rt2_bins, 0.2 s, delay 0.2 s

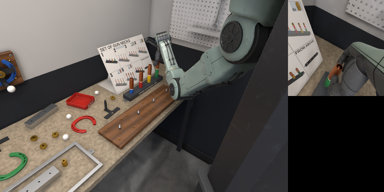R 808 44 130, 16 19 -97, 76 -65 0, 12, tips 22 32 129, 24 75 131, 8 52 89, -13 48 80. Base. Camera -289 299 644, 81 -13 -57, -12 -99 5

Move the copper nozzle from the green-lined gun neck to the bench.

0 128 127 130 128 128 128 255 128 132 125 129 124 125 128 128 126 128 128 126 128 128 128
